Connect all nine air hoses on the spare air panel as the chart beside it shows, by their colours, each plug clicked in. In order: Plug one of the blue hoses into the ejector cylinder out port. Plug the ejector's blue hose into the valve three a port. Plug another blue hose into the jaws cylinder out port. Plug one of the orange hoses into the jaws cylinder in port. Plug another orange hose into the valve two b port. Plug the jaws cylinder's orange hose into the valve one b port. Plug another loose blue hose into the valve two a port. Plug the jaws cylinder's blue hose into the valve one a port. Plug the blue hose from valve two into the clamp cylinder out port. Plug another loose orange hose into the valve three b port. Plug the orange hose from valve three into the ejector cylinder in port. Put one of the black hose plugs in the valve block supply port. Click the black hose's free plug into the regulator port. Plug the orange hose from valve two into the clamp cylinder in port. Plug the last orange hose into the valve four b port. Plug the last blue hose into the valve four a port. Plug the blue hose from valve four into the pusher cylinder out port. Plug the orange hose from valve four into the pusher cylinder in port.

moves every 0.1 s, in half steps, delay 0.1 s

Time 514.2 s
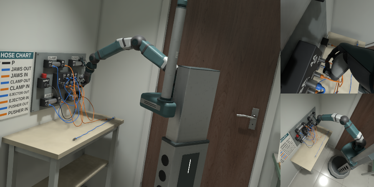C509 R399585743438571467533562571000t514537605i519557607m507545563e495495700

R475496506
R477496505
R482496504
hold
hold
R495498503t505513493i503484491
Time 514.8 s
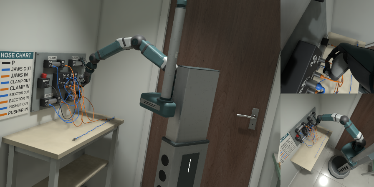C509 R400585743438571467532562571000t514537605i519557607m507545563e495494700

R504498499t505512494i503486492
R507498498t504511494i502488493
Rt503510494
Rt502509495i502490494
hold
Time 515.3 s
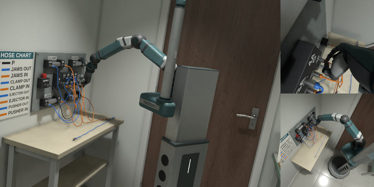C509 R400585743438571467532562572000t517536606i521556608m507545563e497493699

hold
Rt501507496i500493496
Rt500502499i500497499
Rt500499500i500501500
Rt501497500i501503500
Rt500494500i500506500
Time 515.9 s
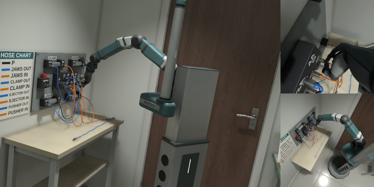C509 R401585743438571467532562572000t516535606i519556608m507545563e497492699

Rt500491501i499510500m500499505
Rt500495501i498508500m500500506
Ri499504500m500500506
Rt501500500i499501500m500500506
hold
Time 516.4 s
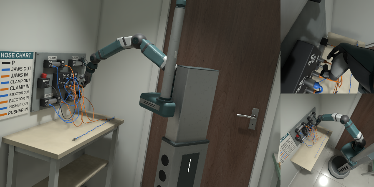C509 R401585743438571467532562572012t517528607i518566608m507545569e497492699

R502498501m500499504
R509490503
R519482506500502500500
R535480501500504500500
R553484493
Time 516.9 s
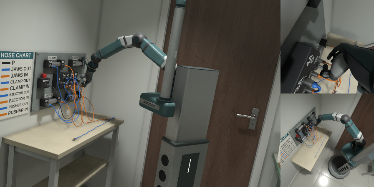C509 R404582744437571467532562572012t517528607i518566608m507544574e500488699

R573488478504498501500
R586494464506492502500
R591500448509486503500
R587506441511480504500
R580510432513476504500
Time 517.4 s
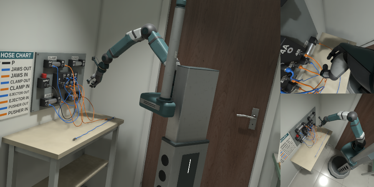C509 R425581734437571467525558577012t517528607i518566608m507544574e514471692

R570514422514472503500
R556520413514470503500
R543524409513468504500
R531526407513466504500
R520526408513466504500
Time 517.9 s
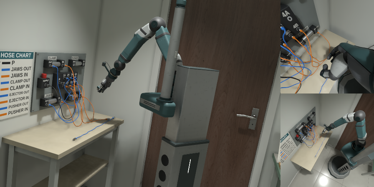C509 R442586712444573461500547588012t517528607i518566608m507544574e521464683

R511528411511466504500
R502528412511466504500
R498528413511466506500
R493528413513466506500
R489530414513466506500
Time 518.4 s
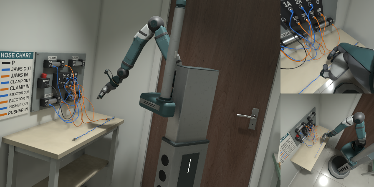C509 R444594688455576453469535588012t517528607i518566608m507544574e515466677

R486530415511466506500
R486530415512466508500
R486528415512466508500
R484530415512466508500
R484530415511468510500
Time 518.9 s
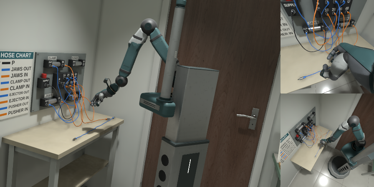C509 R441602666466580450439522576012t517528607i518566608m507544574e505473669

R489530414509468510500
R496528418508472507500
R507520435505478504500
R515512454501486503500
R513506475
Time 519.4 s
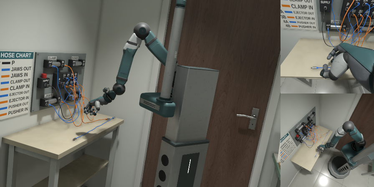C509 R441609647474582449421512560012t517528607i518566608m507544574e499479660

hold
hold
hold
B501500500
B510500500
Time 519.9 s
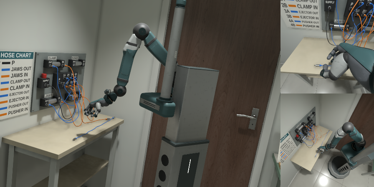C509 R442610645474581448420512559012t517528607i518566608m507544574e498479659

B524500500
B538500500
B544500499
B542500499
B531500500
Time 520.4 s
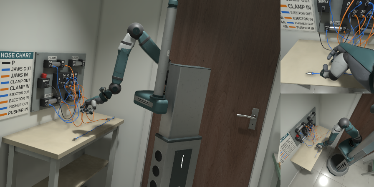C509 R431610660474581448420512559012t517528607i518566608m507544574e488479674

B515500500
hold
hold
hold
hold
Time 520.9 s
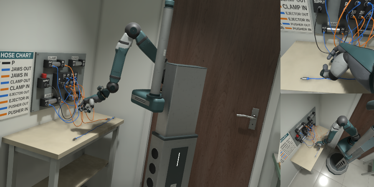C509 R429610663474581448420512559012t517528607i518566608m507544574e485479678

hold
hold
hold
hold
R514506490502496501500
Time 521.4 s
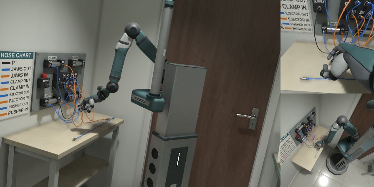C509 R429610663474581448420512559012t517528607i518566608m507544574e485479678

R526516479503490503500
R520536467508482509500
R508556458513476513500
R493568458515474513500
R486572461515476513500
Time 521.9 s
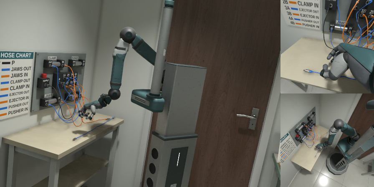C509 R432621655477584451410501544012t517528607i518566608m507544574e477491671

R487562470509482510500
R491546482506490506500
R496524492503496505500
hold
R500500500
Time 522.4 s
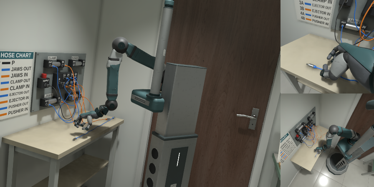C509 R430632650476585454407493536012t517528607i518566608m507544574e471503667

R500500500500500500500
hold
hold
R500498500
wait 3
R496510486500496500500
R491522472500494500500
R487534458500490500500
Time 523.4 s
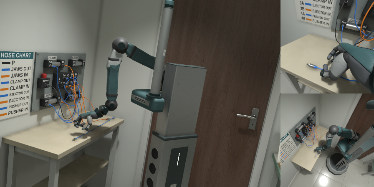C509 R429633648477585453406493534012t517528607i518566608m507544574e470505665

R486540449502488501500
R489542458500490500500
R492540472500494500500
R496530486
R500518494
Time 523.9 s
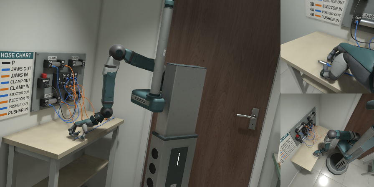C509 R426644638480586452404493526012t517528607i518566608m507544574e468515659

R501508496
hold
hold
hold
Rm499500500
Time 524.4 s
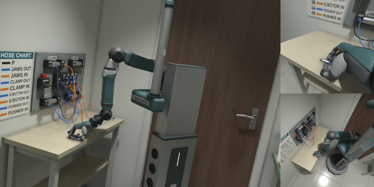C509 R426645637481586452404493526011t518529605i518566608m507544574e468516659

Rt499498502
R499504502t500503501i501495500
hold
Rt500503501i501495500
Rt499502501i500495500
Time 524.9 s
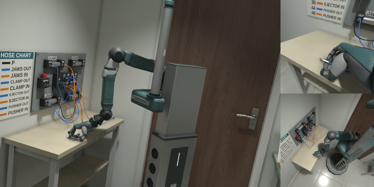C509 R426645637481586452404493526006t519532606i519561608m506543574e468516659

Rt499502501i500495500
Rt499498501i500495500
Rt499500499i500497498
Rt499506497i501493495m501500498
Rt500512494i502489492m501500497
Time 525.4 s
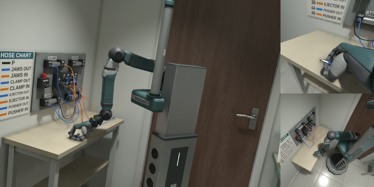C509 R426645637481586452404493526003t519532605i518557608m506543574e468516659

Rt500513494i502489493m500500497
Rt501514494i503487493m500500497
Rm500500497
Rm500500497
Rm500500497
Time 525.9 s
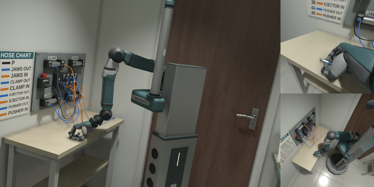C509 R426645637481586452404493526001t519534605i518557607m507543568e468516659

hold
Rm499496501
hold
Rm499497502
Rm500497503
hold
Rm500498503
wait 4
R501490503
R504476508
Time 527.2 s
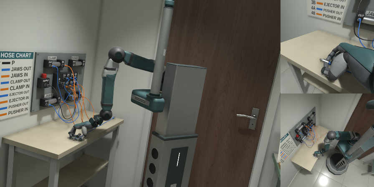C509 R426645637481586452404493526000t519534606i518557608m506537572e468515659

R509460518500504500500
R517446531499508497500
R522436547494516494500
R526432560489524488500
R527432564488528485500
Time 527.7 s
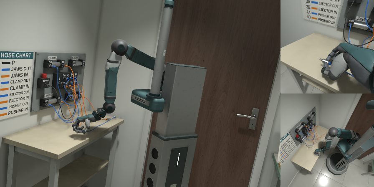C509 R430632646479585451406497535000t519534606i518557608m506537572e473499666

R526436568486530485500
R526440568485532487500
R523442569485532487500
R521446570487532487500
R519448570487532487500
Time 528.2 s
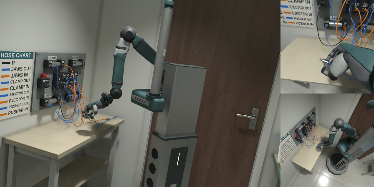C509 R437614664474581447421515560000t519534606i518557608m506537572e484480678

R517448569487534489500
R515450568487534489500
R514452570487534489500
R510454571489534490500
R508454570488534492500
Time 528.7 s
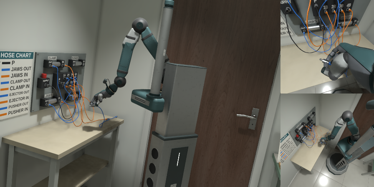C509 R441601682465577446446530579000t518534606i518557608m506537572e500467688

R506454571488534492500
R503456573488534492500
R499456573488534492500
R494456574488534492500
R490458575488534492500
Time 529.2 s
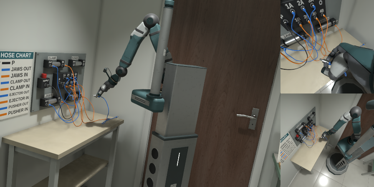C509 R441588700454574450476543587000t518534606i518557608m506537572e514459692

R483458576487534494500
R476460578487534494500
R467460580487534494500
R456462580487534494500
R442468578485532493500
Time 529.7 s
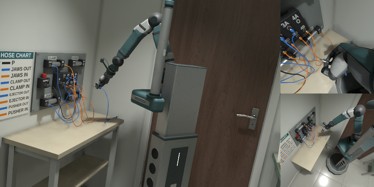C509 R435578718444571457504554584000t518534606i518557608m506537572e518458695

R431474574485530493500
R423480565487524494500
R423486552491518495500
R437492538494510498500
R454496525498504499500
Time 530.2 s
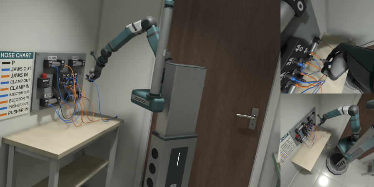C509 R414571738439570464529563572000t518534606i518557608m506537572e504467703

R475498513
hold
hold
hold
hold
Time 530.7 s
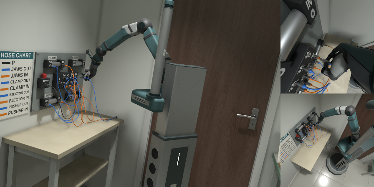C509 R409571740439570464530563572000t518534606i519557608m506537572e502468704

hold
hold
hold
R488502504
R475502511502498501500
R468504513502496501500
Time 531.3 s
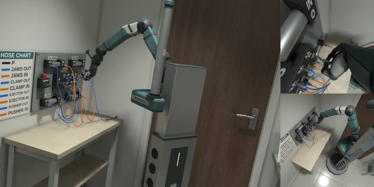C509 R408571740439570464530563572000t518534606i519557608m506537572e501469705

R467502510502496501500
R474500508
R483500507
R491500503
R493500502
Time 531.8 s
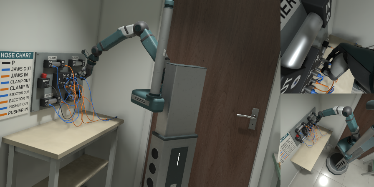C509 R400572743440571463528562573000t518534606i519557608m506537572e496473707

R495500503
R495500503
R495498503
R495498503
hold
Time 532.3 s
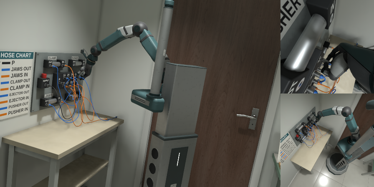C509 R399572743439570463528562573000t518535606i518557608m506537572e495474707

hold
R498500499
hold
hold
Rt500503499i501497499m501506502
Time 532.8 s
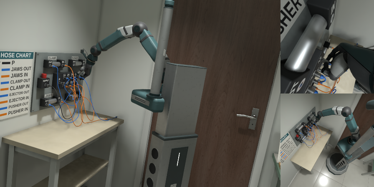C509 R399572744439570463528562573000t518535606i518557608m506537572e495474707

R496500501t501511495i502490495m501506501
R493500502t502518490i504483489m500503499
R491500503t503521488i504481487m500500497
R489500503m500500497
R486500504m500500497
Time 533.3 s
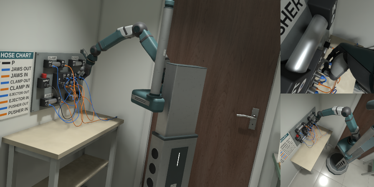C509 R398572744439570463528562573000t517535606i518557608m506542571e494475708

R489500503m500500497
Rm500500497
R496500501
R500500500m500500497
hold
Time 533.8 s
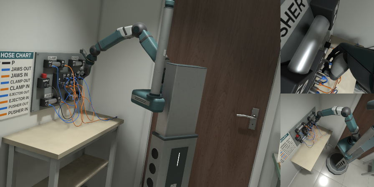C509 R398572744439570463528562573000t517536606i518557608m506542567e494475708

hold
Rm500501499
hold
Rt503517490i504483489m500501499
R500500500t501508496i501492496
Rt500499500i500501500m500499501
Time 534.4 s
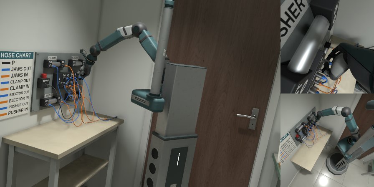C509 R398572744439570463528562573000t517535606i518557608m506543564e494475708

Rt500497500i500503500m500499501
R500500500t500496501i500504500
R505502497
R514502496t500499500i499502500
R516500495m500500505
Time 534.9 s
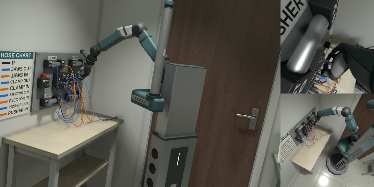C509 R399572744439570463528562573006t517531607i518562608m506542565e495474707

R516500497m500500506
R511500497t501500500m500501507
Rm500502505
Rm500500502
Rm500501502
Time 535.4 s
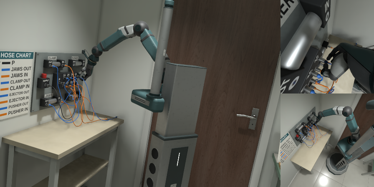C509 R401572743439570463528562573007t517531606i518562608m507543573e497473707

hold
hold
R500500500t500505500i501495500
hold
Ri501494500
R500500500t500498500i500494500
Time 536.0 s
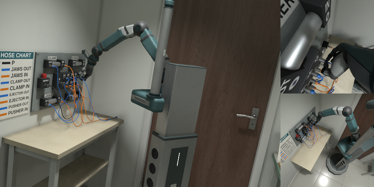C509 R401572743439571463528562573001t518535607i519558608m507543574e497473707

Rt500499499i500498499
R497498501t501503497i501496496m500500498
R496498501t501509495i501494495m500500497
R495498503i501493496m500500497
R493498502t502509496i502491496m500500497
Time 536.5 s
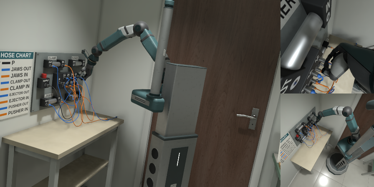C509 R401572743439571463528562573000t517535605i519556607m507544572e496473707

R492498504t502509496m500500497
Rm500500497
R491498503m500500497
hold
Rm500500497
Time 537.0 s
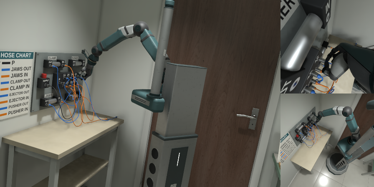C509 R401572743440571463528562573000t517536605i520557608m507544567e496473707

Rt502510495i501488493m500500497
R487498500t503515492i502484489m500500497
R483496501m500501498
R478494503501498503500t502516491i499483489
R478498503i502483488m500501499
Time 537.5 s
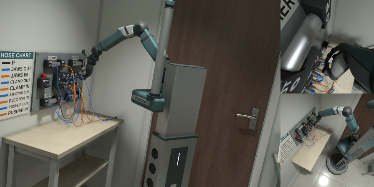C509 R401572743440571463528562573000t516537605i519557608m507544564e496474707

R475498504
R477498505
R486498504
R491500503
hold
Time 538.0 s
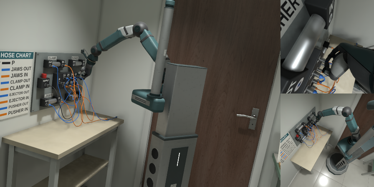C509 R400572743439570463528562573000t516536605i518557608m507545563e495474707

hold
R498500499t503514492i503484490
R505500497t503512493i503486491
R507500498t502511494i502487493
Rt501509495i501490494
